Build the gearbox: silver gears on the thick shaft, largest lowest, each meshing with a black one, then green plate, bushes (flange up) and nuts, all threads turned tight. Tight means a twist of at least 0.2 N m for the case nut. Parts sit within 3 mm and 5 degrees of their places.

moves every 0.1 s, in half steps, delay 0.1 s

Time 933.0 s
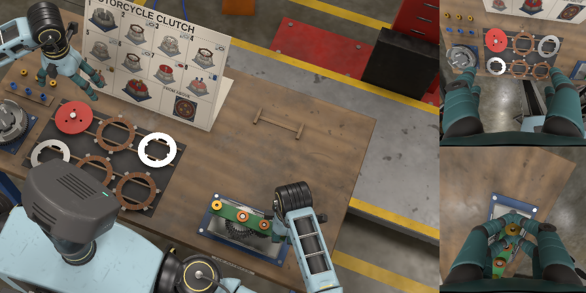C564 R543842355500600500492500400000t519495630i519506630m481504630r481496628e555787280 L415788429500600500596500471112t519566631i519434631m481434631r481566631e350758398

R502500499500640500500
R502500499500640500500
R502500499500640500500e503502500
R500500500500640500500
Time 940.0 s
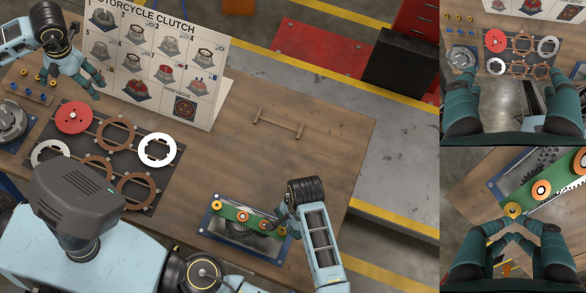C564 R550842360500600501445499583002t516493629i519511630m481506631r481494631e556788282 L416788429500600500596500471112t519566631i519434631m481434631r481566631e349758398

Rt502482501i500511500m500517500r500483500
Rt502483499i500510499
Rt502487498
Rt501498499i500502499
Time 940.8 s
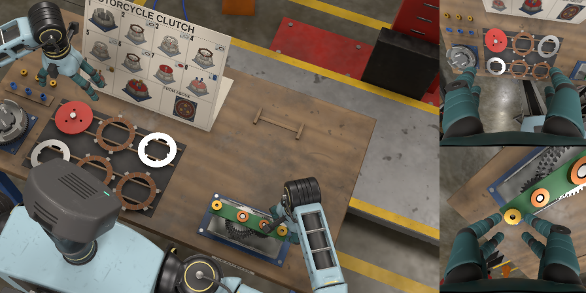C564 R548842359499600501444499583034t519475631i519525631m481524632r481477632e556788282 L416788429500600500596500471112t519566631i519434631m481434631r481566631e350758398

hold
hold
R494500499499486498500
R492500499499470498500
R488498501499460498500
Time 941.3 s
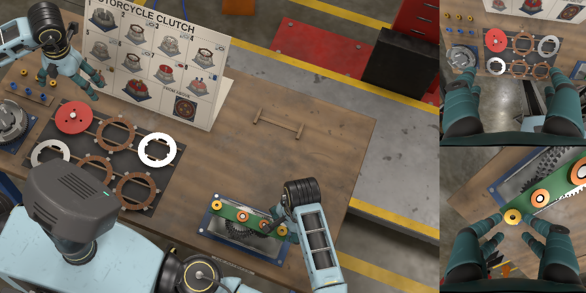C564 R548842358500600501444499583031t519476631i519523631m481524632r481477632e556788282 L416788429500600500596500471112t519566631i519434631m481434631r481566631e350758398

R490498503499456498500
R492500503499456498500
R494500505500456500500
R492500503500456500500
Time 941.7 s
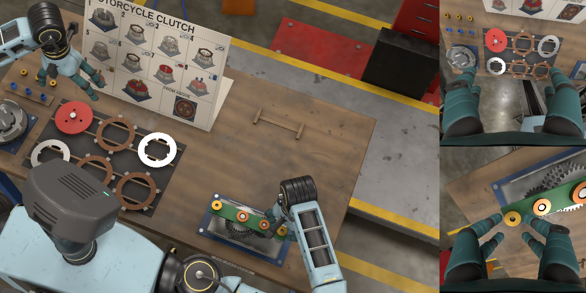C564 R546842359500600500427500568031t519476631i519523631m481524632r481477632e557787283 L416788429500600500596500471112t519566631i519434631m481434631r481566631e350758398

R492500503500456500500
R493500500500456500500
R493500500500456500500
R491498501500456500500
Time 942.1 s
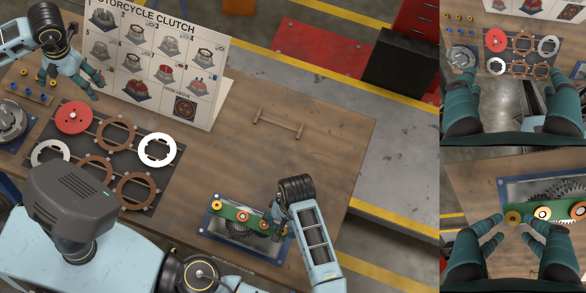C564 R545842360500600500410500543031t519476631i519523631m481524632r481477632e557787284 L416788429500600500596500471112t519566631i519434631m481434631r481566631e350758398

R491498501500456500500i500501500
R490498500500456500500
R492500499500458500500
R493500497502470499500
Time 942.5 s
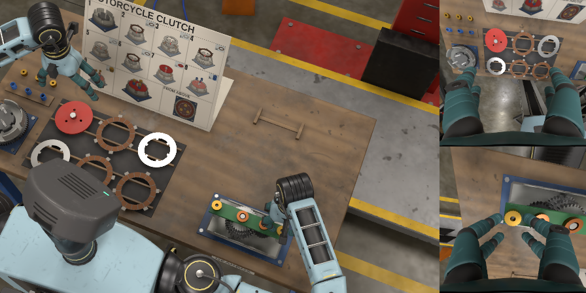C564 R544842360500600500402500518031t519476631i519524631m481524632r481477632e557787285 L416788429500600500596500471112t519566631i519434631m481434631r481566631e350758398

hold
hold
Rt500504500i500496500m500494499r500506499
hold
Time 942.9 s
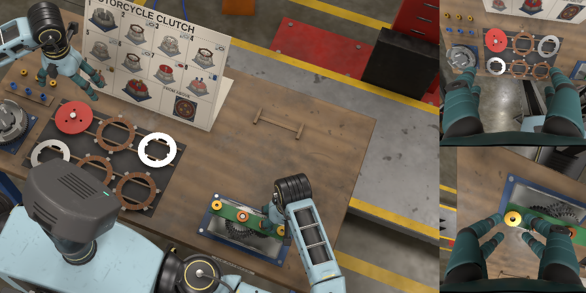C564 R543842360500600500400500505031t519476631i519524631m481524632r481477632e557787285 L416788429500600500596500471112t519566631i519434631m481434631r481566631e350758398

Rt500504500m500494499
Rt500504500i500496500m500495500r500505500
Rt500504500i500496500m500495500r500504500
Rt499500500r500504500
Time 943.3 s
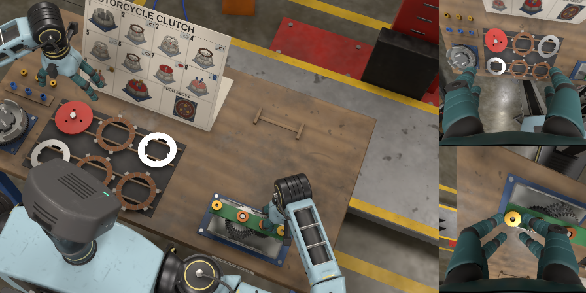C564 R543842360500600500400500505024t519480631i519520631m481518631r481482631e557787285 L416788429500600500596500471112t519566631i519434631m481434631r481566631e350758398

Ri500501500m500495500r500504500
Rt500499500m500495500r500504500
Rr500504500
Rm500495500r500504500
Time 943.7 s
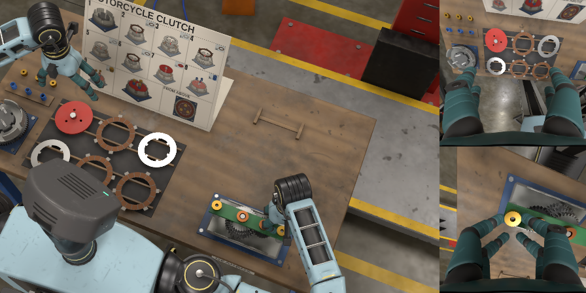C564 R543842360500600500400500505024t518480631i519520631m481513631r481487631e557787285 L416788429500600500596500471112t519566631i519434631m481434631r481566631e350758398

Rm500495500r500504500
Rm500495500r500504500
Rm500495500r500504500
Rr500504500
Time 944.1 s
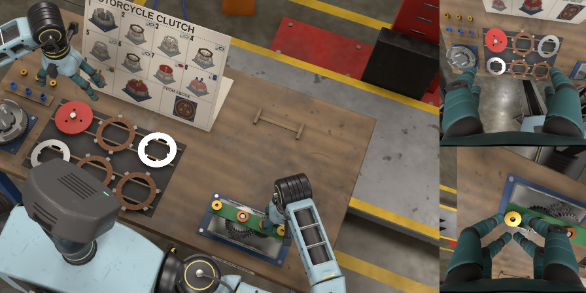C564 R544842360500600500400500505024t519480631i519520631m481507631r481491631e557787285 L416788429500600500596500471112t519566631i519434631m481434631r481566631e350758398

Rt500507498i500492498m500491496r500508496
Rt500519492i500473488m500474483r500526484
Rt500530484i500458474m500462467r500538468
Rt500531482i500456469m500460462r500540464
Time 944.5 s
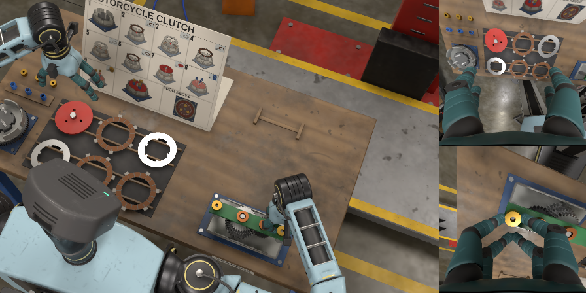C564 R544842360500600500400500505018t519483630i519518630m481504630r481494630e557787285 L416788429500600500596500471112t519566631i519434631m481434631r481566631e350758398

R499498498500502500500i500456468m500460462
R502498499500514500500m500460463r500540464
R503498498499530498500
R504498499499540498500
R506498498500544500500
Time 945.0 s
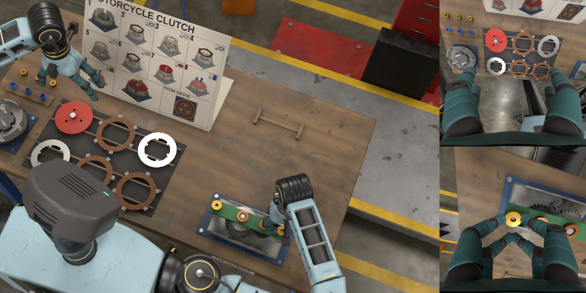C564 R544842360500600500401500515018t518484630i519518630m481504630r481495630e557787285 L416788429500600500596500471112t519566631i519434631m481434631r481566631e350758398

R506498498500546500500
R505498496502546499500e500506497
R505498496500548497500
R504498492500546500500
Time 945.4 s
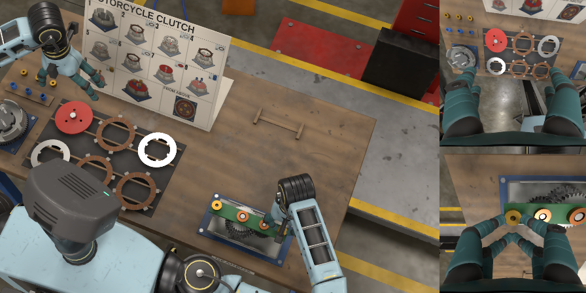C564 R545842360500600500408500540017t518484630i519517630m481504630r481495630e557787284 L416788429500600500596500471112t519566631i519434631m481434631r481566631e350758398

R503498490500546500500
R502498489500546500500
R502498489500546500500
R498498487498544501500
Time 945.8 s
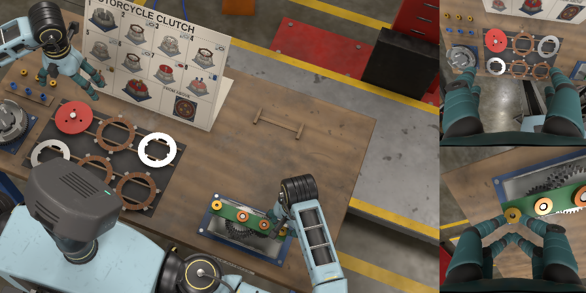C564 R547842360500600501422500563015t518485629i519516629m481504630r481495630e557787284 L416788429500600500596500471112t519566631i519434631m481434631r481566631e350758398

R494496485498530501500
R491496487497516500500t501527485i499460470
hold
hold
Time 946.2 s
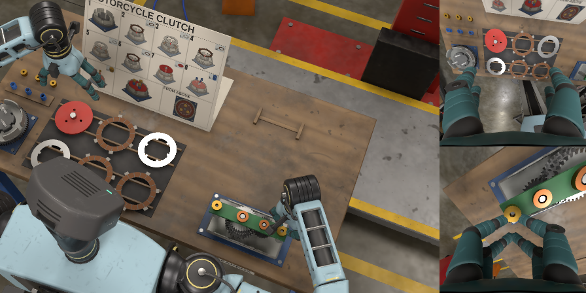C564 R548843360500600500434500575013t517486629i519515629m481504630r481495630e556787283 L416788429500600500596500471112t519566631i519434631m481434631r481566631e349758398

hold
hold
Ri500464473
hold
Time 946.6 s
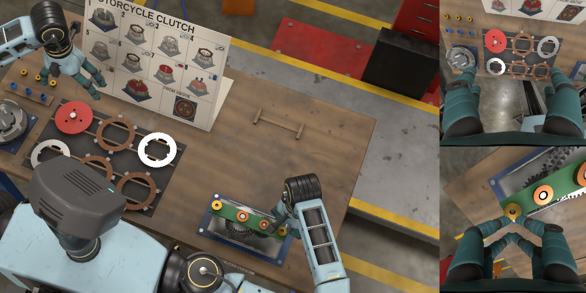C564 R549843361501600500435500576005t517490628i519511628m481504630r481495630e556787283 L417788429500600500596500471112t519566631i519434631m481434631r481566631e349758398

Rt501512494i500480489m500476485r500524485
R481496484498498501500t500501500i500499500m500501500r500500501
Rt500498500i500502500m500502500r500498500
Rt500497500i500503500m500504500r500496500
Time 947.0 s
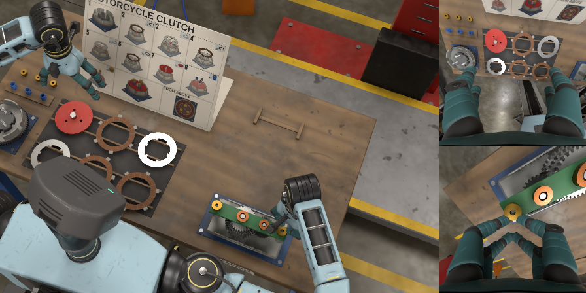C564 R549842360501600500435500576010t517488628i519514629m481505631r481493631e556787283 L416788429500600500596500471112t519566631i519434631m481434631r481566631e349758398

Rt501491501i500507500m500513500r500486500
Rt501490501i500508500m500516500r500486500
Rt502489501i500508500r500487500
Rt502494501i500505501r500493500
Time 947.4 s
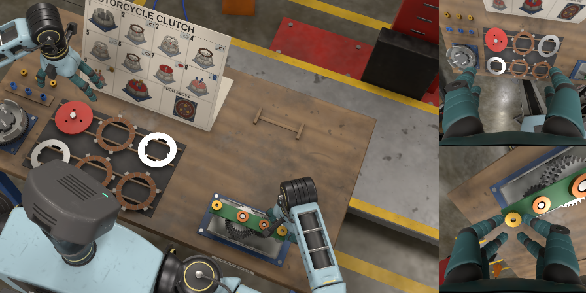C564 R547842358501600500434501575027t517479630i519522630m481515631r481484631e556787282 L415788428500600500596500471112t519566631i519434631m481434631r481566631e349758398

Rt501501501i500499501m500504500
hold
hold
Ri500497500
